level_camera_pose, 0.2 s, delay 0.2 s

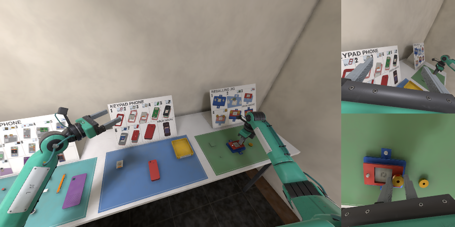R 473 657 521, 1 100 0, 84 -1 54, 25. L -271 359 430, 63 7 77, 78 -14 -62, 110. Base. Camera 1526, 0 63 78, 100 0 0
R618664380501600500584499554025 L432590357563507577578486438110 B500500500

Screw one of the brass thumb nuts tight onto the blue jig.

R618664380501600500583499556040
